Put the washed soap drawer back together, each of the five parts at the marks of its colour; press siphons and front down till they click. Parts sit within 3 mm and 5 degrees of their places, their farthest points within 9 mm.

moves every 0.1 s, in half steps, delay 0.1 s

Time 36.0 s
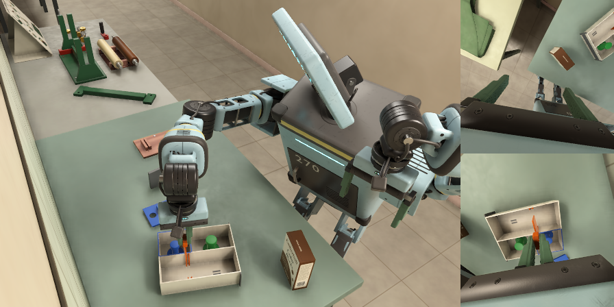C540 R480694392500600500402500480010e482653470 L579647385500600499427501569110e654614379

R501516490
R500506498
hold
hold
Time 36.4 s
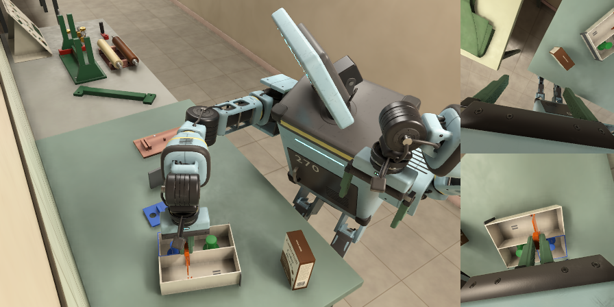C540 R481697390500600500402500481010e485655466 L579647385500600499427500569110e654614379

R504508501
R506516501502498498500
R504520501
R502520500
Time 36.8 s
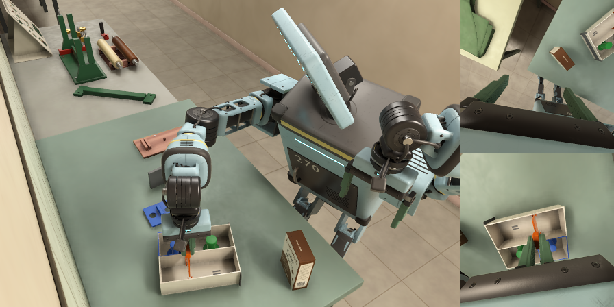C540 R482699390501600501402501481010e485656466 L579647385500600499427500569110e654614379

R500528500
R500536500
R500540500
R500540500
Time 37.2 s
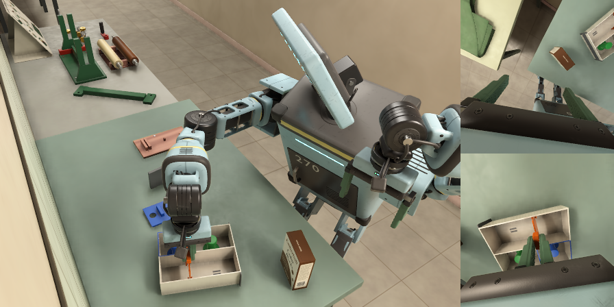C540 R482706390501600501402501480010e484659466 L579648385500600499427500569110e654614379

R500536502
R498528500e497506504
R500518500e498504502
hold
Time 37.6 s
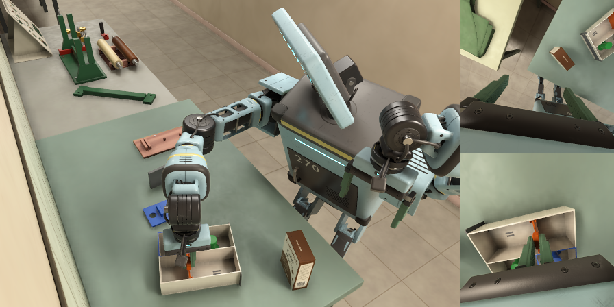C540 R481713390501600501402501481010e483663467 L579647385500600499427500569110e654614379

hold
hold
R500500500500500500513
hold
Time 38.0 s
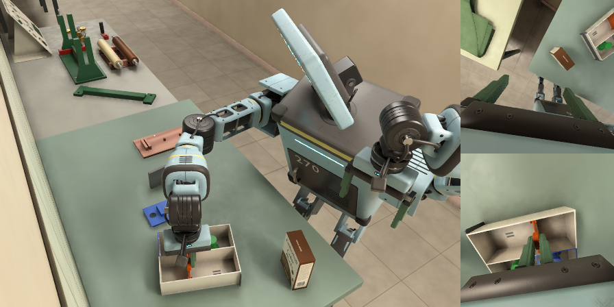C540 R482713390501600501402501481012e483663467 L579647385500600499427500569110e654614379

R500500500
hold
R500498500
R500480500
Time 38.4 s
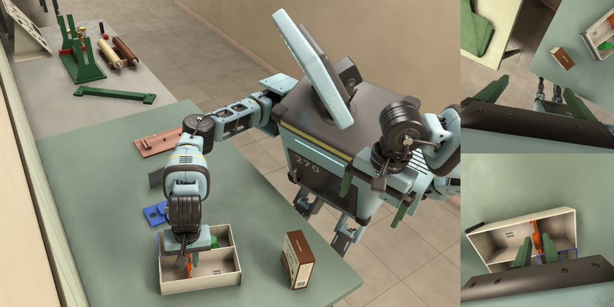C540 R482713390500600501402501481023e482663467 L579647385500600499427500569110e654614379

R497462504
R491456521500496500500
R479462543500492500514
R463472569500488500500e451480570
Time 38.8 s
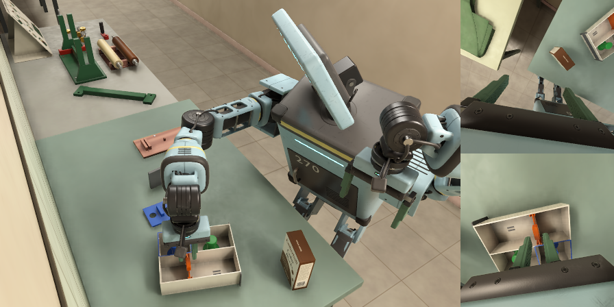C540 R480706393500600501402500479023e482660468 L579648385500600499427500569110e654614379

R454484590500484500500
R451494598500484500500
R453506598500484498500
R453512596500484498500
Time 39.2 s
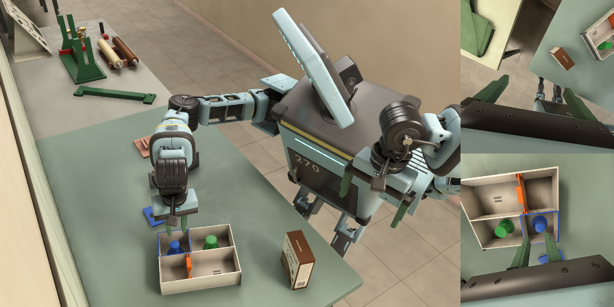C540 R471703412500600500405500468036e470658486 L579648385500600499427500569110e654614379

R451520598500484500500e465512598
R453526596502484500500e474512595
R456534592502484500500e480518590
R460544581500486500500e486524581
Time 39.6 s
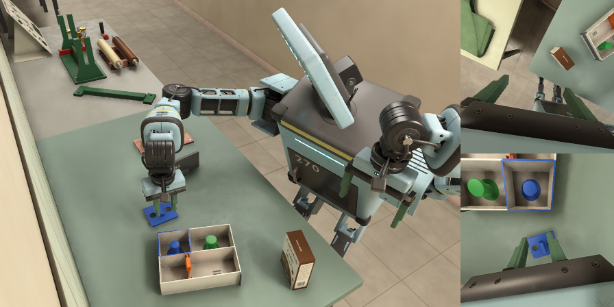C540 R459709435500600500411500455037e461663512 L579648385500600499427500569110e654614379

R466550564500488500500
R480548541502490500500
R491538521500492500500
R497522508
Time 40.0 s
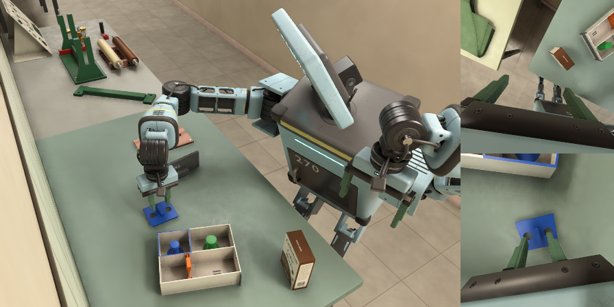C540 R454718445500600500414500448037e460667522 L579647385500600499427500569110e654614379

hold
hold
hold
R498510500
R498520502
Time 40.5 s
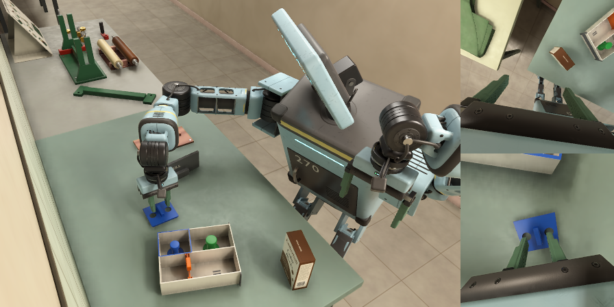C540 R454720445500600500414500448037e460668522 L579647385500600499427500569110e654614379

R498524502
R500520500
R500512500
hold
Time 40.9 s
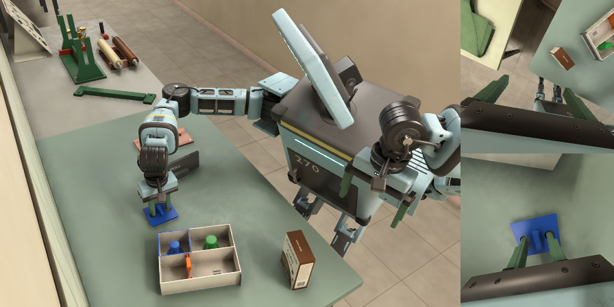C540 R454724445500600500414500448037e460670523 L579648385500600499427500569110e654614379

hold
R500500500502502500463
hold
R500500498500500500500
hold
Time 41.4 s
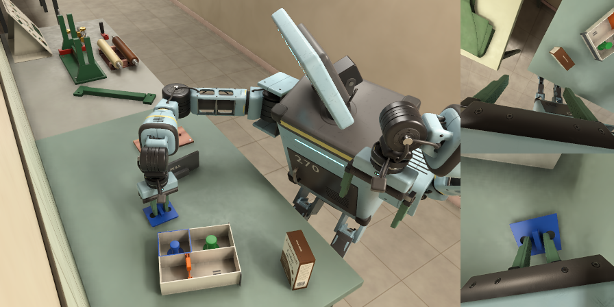C540 R454724445500600501414500449011e460670522 L579648385500600499427500569110e654614379

hold
hold
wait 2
R500482500
R500460498500502500500
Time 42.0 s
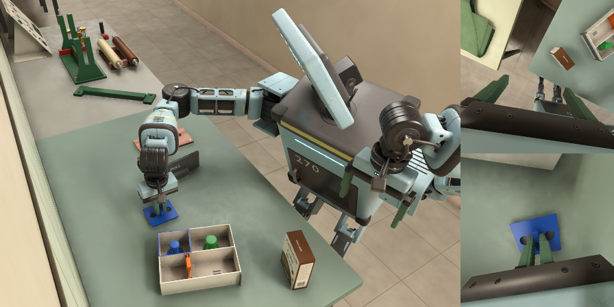C540 R454723445500600500414500449010e460669522 L579648385500600499427500569110e654614379

R506440485498508498500e502472486
R515430470499514496500e504464472
R522428449499518496500
R528440433499520496500
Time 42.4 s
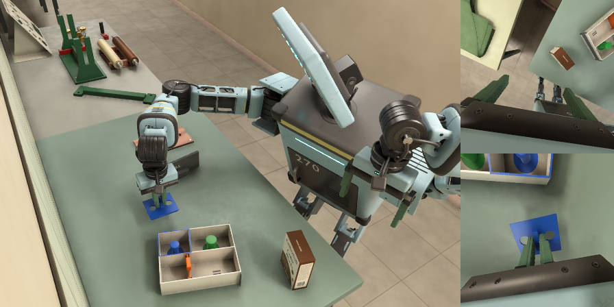C540 R456711441502600499411501455010e460665519 L579647385500600499427501569110e654613379

R534452422499520496500
R535464416497518495500
R537478413497518495500
R537490415498518498500e526490419
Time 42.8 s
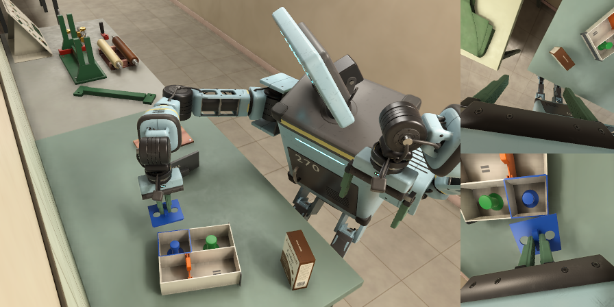C540 R464701422506600497405504470010e465660499 L579648385500600499427501569110e654614379

R532506424498516498500e526492433
R525518439498514498500
R516526464498510498500
R506532485498506498500
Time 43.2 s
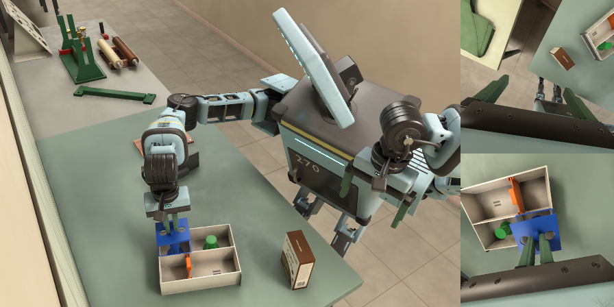C540 R470703409507600496402506479010e469659489 L579647385500600499427500569110e654614379

R501518496
hold
hold
hold
R500508500
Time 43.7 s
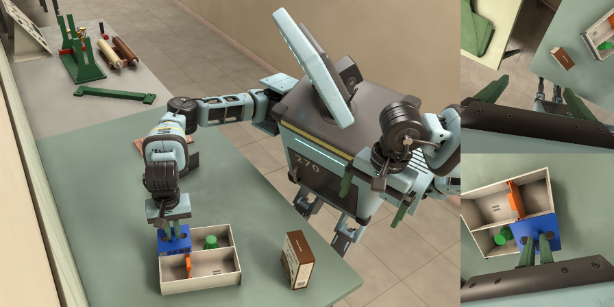C540 R470706408508600495402507481010e469661487 L579647385500600499427500569110e654614379

R500516502502500500500
R502518502
R502512500
R498506502
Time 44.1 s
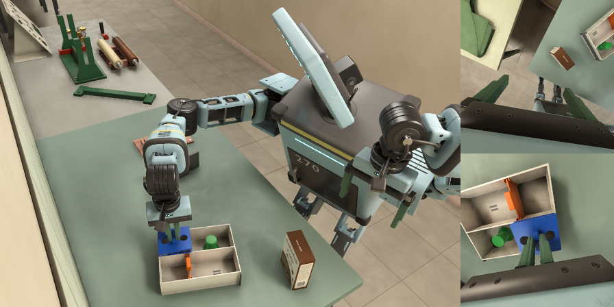C540 R470709408507600496402507481010e469663487 L579648385500600499427500569110e654614379

R495504503
R495504503
R498504502502500502500
R498504500503500507500
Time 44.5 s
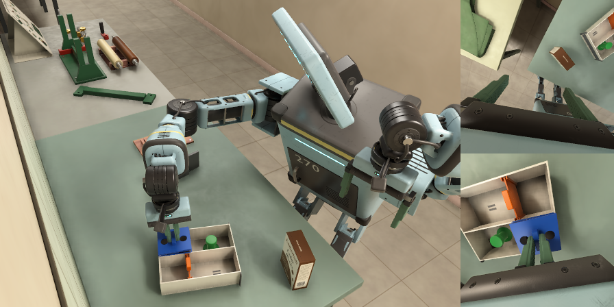C540 R470710408507600496402507481010e469663487 L579647385500600499427500569110e654614379

R500506500505500509500
R500508500507500509500
R500508500505500507500
R500504500503500505500
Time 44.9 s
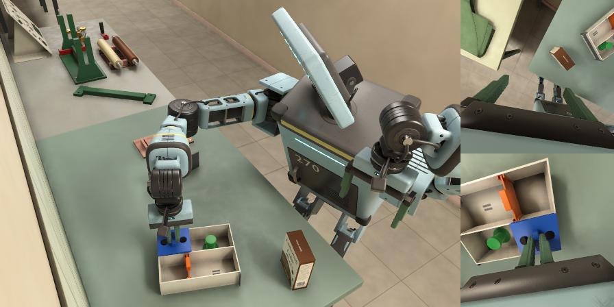C540 R470712408501600501402501481010e470663485 L579648385500600499427500569110e654614379

R500502500
hold
hold
hold
hold
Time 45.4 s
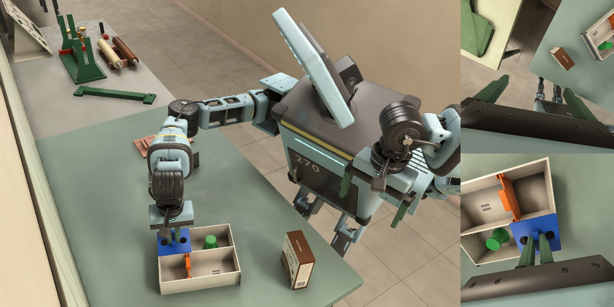C540 R470712408500600501402500481010e470663485 L579647385500600499427500569110e654614379

R500502500500500500513
hold
hold
hold
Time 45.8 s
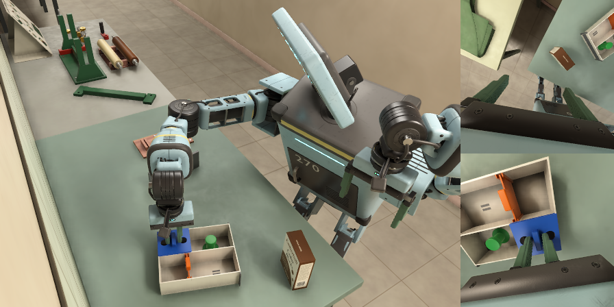C540 R470712408500600501402500481023e470663485 L579648385500600499427500569110e654614379

hold
R500488500
R500472500500502500500
R498460516500510500500
R496460542500520500512
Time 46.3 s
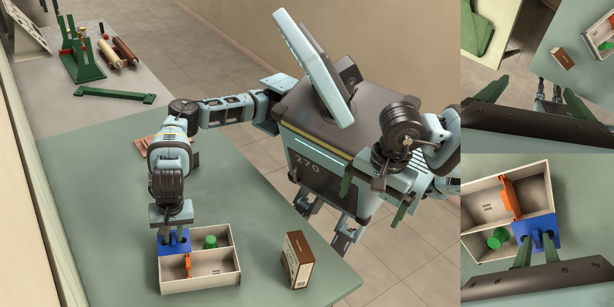C540 R470708409500600501402500482023e470660486 L579648385500600499427500569110e654614379

R492464568500528500500e474480563
R491472586500532500500e471482583
R490480594500534500500e472492591
R490484596500536500500e478494596
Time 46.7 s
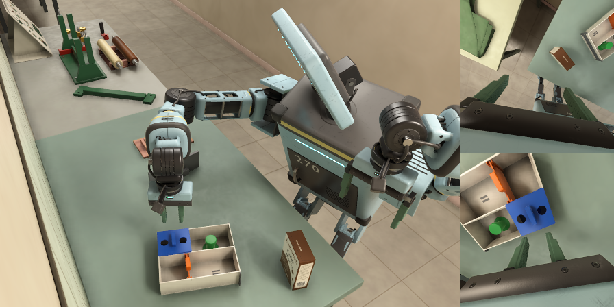C540 R468702422500600501400500500035e465658498 L579648385500600499427500569110e654614379

R489494598500536498500e482502594
R489490598500536500500e489498599
R489500598500536500500
R490496596500536500500
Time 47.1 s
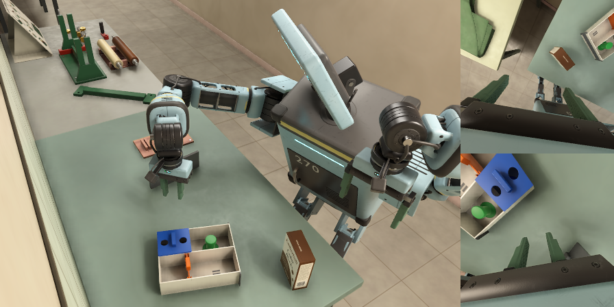C540 R466700442500600500404500527035e461657518 L579648385500600499427500569110e654614379

R489506599502536498500
R488502595500534500500
R489506598500536500500
R489512598500536498500
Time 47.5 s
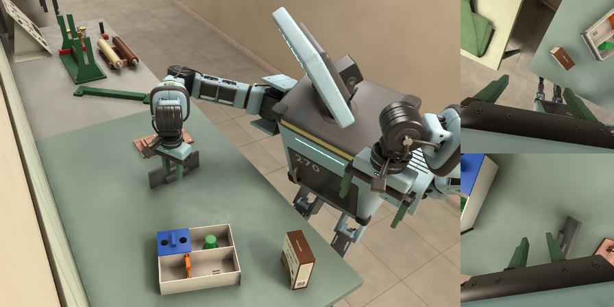C540 R463700466500600500416500554035e463661545 L579648385500600499427500569110e654614379

R490516592500534498500
R492522584500532500500
R492526566502526500500
R496528540502518500500
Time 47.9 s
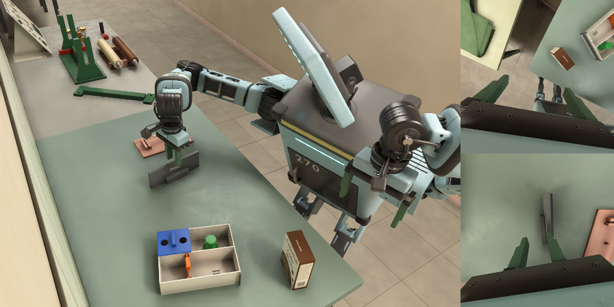C540 R461704485500600499432500574035e470665562 L579647385500600499427500569110e654614379

R497522518500512500500
R499510506
hold
hold
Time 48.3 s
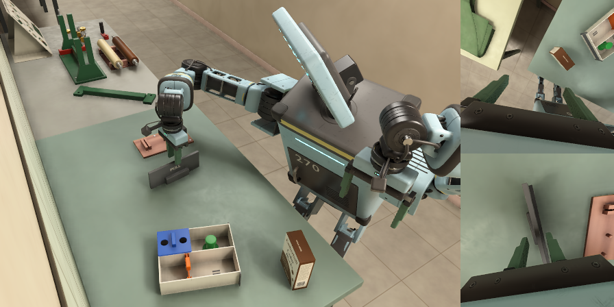C540 R461708489500600500438500578035e471667564 L579647385500600499427500569110e654614379

R500500500
R498508500
R498518502
R498520502
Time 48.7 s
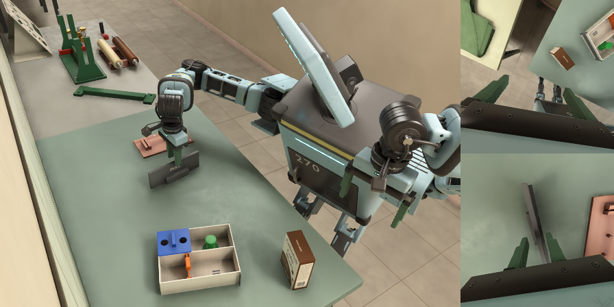C540 R460709489500600500438500578035e471667565 L579648385500600499427500569110e654614379

R500518502
R500510500
hold
hold
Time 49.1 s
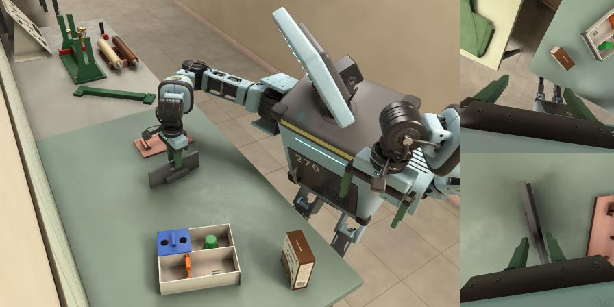C540 R460712489500600500438500578035e471668565 L579647385500600499427500569110e654614379

R500500500502500500465
hold
hold
hold
hold
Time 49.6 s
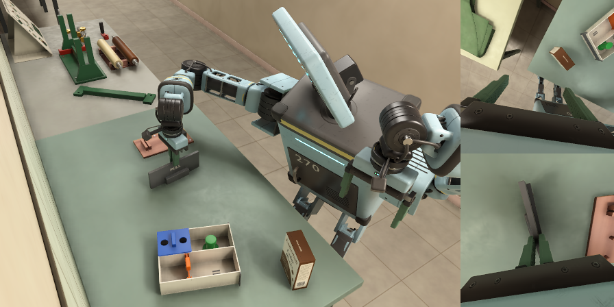C540 R460712489500600501438499578009e471668565 L579648385500600499427500569110e654614379

hold
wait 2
R500478498500498500500
R503456492500494500500
R516442474500484500500
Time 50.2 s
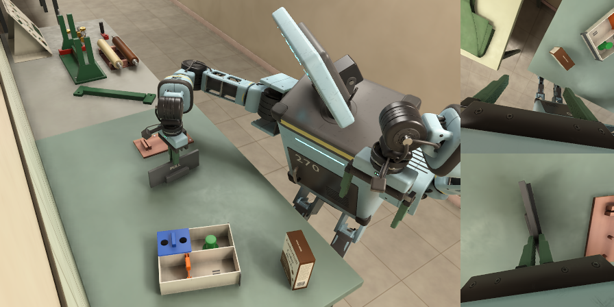C540 R461707488500600500436500577009e470667563 L579647385500600499427500569110e654614379

R532438450500476498500e479470450 Le500502500
R545442430500472500500e474462433
R553450419500470500500e473462421
R555460413500468500500
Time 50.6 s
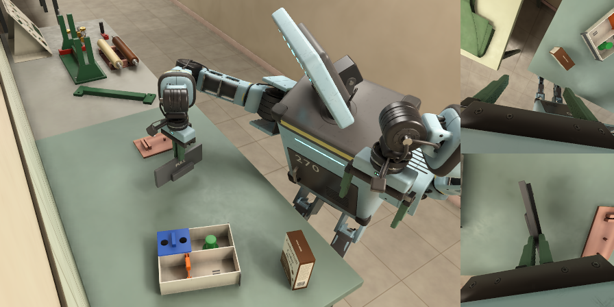C540 R468696477500600500424499565009e467661554 L579648385500600499427501569110e654614379

R555466413498468500500
R558472412498468500500
R558476410500468500500
R558478410500468500500e501472399
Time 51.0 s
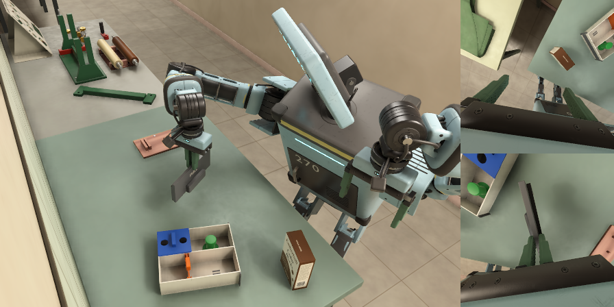C540 R480689458500600500411500545009e462655534 L579647385500600499427501569110e654614379

R558482410498468500500e508472404
R558486410498470500500e517472401
R558490410500470500500
R558492408500468500500
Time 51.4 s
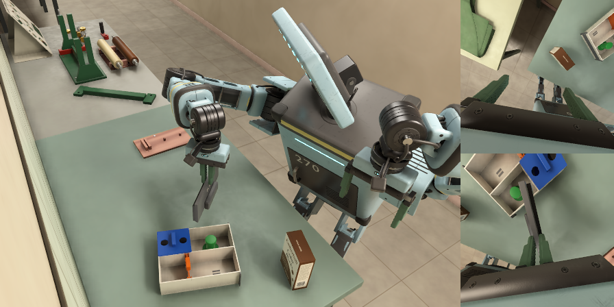C540 R493686439500600500403500523009e464649512 L579648385500600499427501569110e654614379

R560494408498468500500
R560504408498468500500
R558512412500468500500e544498409
R550524421500472500500
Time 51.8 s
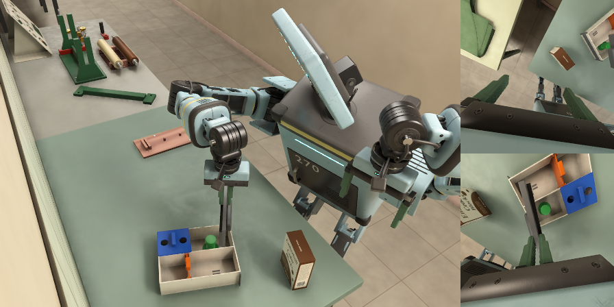C540 R506686419500600500400500499009e471647489 L579647385500600499427501569110e654614379

R543534432500474502500
R527538457498480500500
R511534481498488500500
R502522498
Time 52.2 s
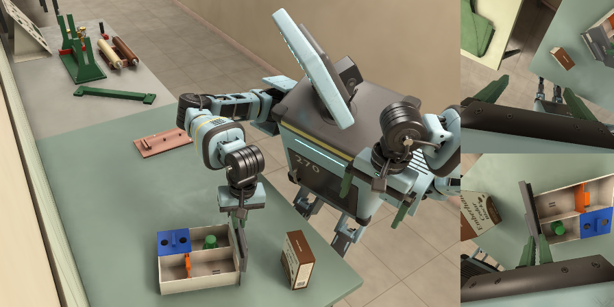C540 R514694407500600500402500481009e479651475 L579648385500600499427500569110e654614379

hold
R500500500
hold
hold
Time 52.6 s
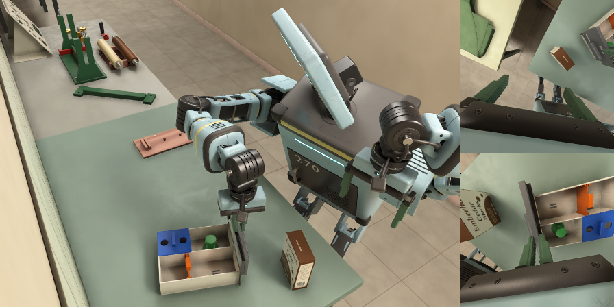C540 R514695407500600500402500481009e479651475 L579648385500600499427500569110e654614379

R500508502
R499518504
R498522502
R498522500
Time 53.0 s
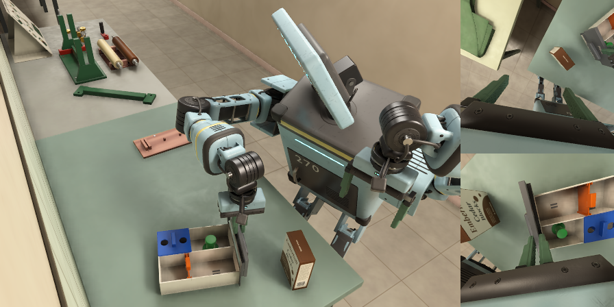C540 R514698407500600500402500481009e478653475 L579648385500600499427500569110e654614379

R500528500
R500536500e495510503
R500540500e496514501
R500540500
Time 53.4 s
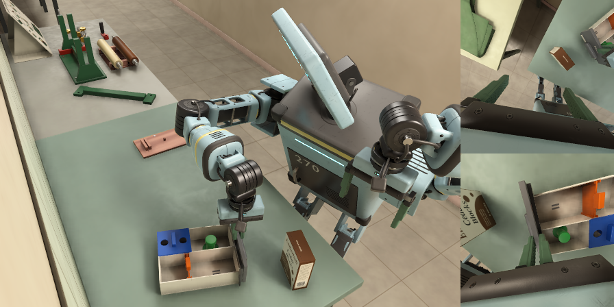C540 R513705407500600500402500481009e477656475 L579647385500600499427500569110e654614379

R500538502
R500528500
R500516500
hold
